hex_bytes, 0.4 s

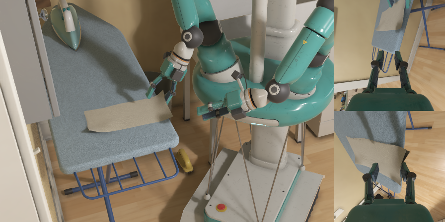R -94 1084 1502, -53 81 -25, 80 57 20, 56. L 54 1037 1344, -90 41 15, 44 82 36, 28. Camera 1996, -4 60 80, 100 6 0

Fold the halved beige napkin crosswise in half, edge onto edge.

7FB8747D87FC80881FEE2800800800800800800B5B
